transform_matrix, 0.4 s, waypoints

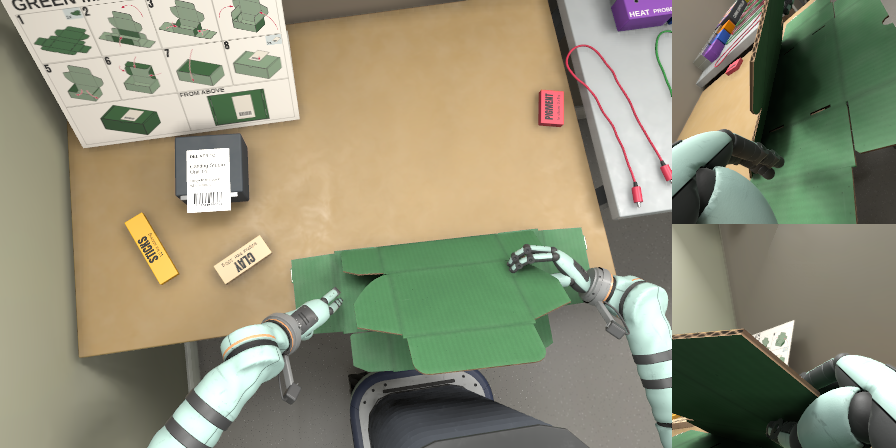R 402 -116 890, -3 94 -33, 88 18 43, 1, tips 13 43 102, 18 54 104, 4 59 106. L 382 236 870, 0 0 -100, -55 83 0, 81, tips 13 11 103, 18 -89 104, 3 -89 105. Base. Camera 354 203 1810, 20 -3 -98, -15 -99 0
right matrix: -0.465 0.885 -0.033 0.402 0.278 0.181 0.943 -0.116 0.841 0.429 -0.330 0.890; gripper: 0.001; thumb: 0.013 0.043 0.102; index: 0.018 0.054 0.104; middle: 0.004 0.059 0.106
left matrix: -0.834 -0.552 0.000 0.382 -0.552 0.834 0.000 0.236 0.000 0.000 -1.000 0.870; gripper: 0.081; thumb: 0.013 0.011 0.103; index: 0.018 -0.089 0.104; middle: 0.003 -0.089 0.105
base: 0.000 0.000 0.000

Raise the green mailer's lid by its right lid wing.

right matrix: -0.454 0.890 -0.044 0.401 0.287 0.193 0.938 -0.116 0.843 0.414 -0.343 0.886; gripper: 0.000; thumb: 0.014 0.052 0.098; index: 0.017 0.050 0.103; middle: 0.004 0.051 0.103
left matrix: -0.834 -0.552 -0.002 0.383 -0.552 0.834 0.002 0.236 0.000 0.003 -1.000 0.870; thumb: 0.013 0.010 0.103
